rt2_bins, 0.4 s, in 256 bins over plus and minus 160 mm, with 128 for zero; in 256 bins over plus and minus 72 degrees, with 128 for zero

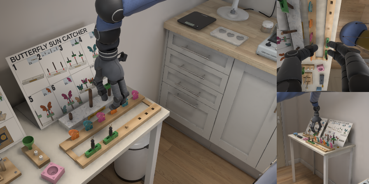R 703 143 177, -3 -1 -100, -96 -29 3, 30, tips 0 -27 176, 15 25 178, -15 26 178. Base. Camera 10 489 844, 65 -43 -63, -52 -85 6

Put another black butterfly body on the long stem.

0 100 141 86 128 128 127 205 128 128 128 128 128 128 128 128 128 128 128 128
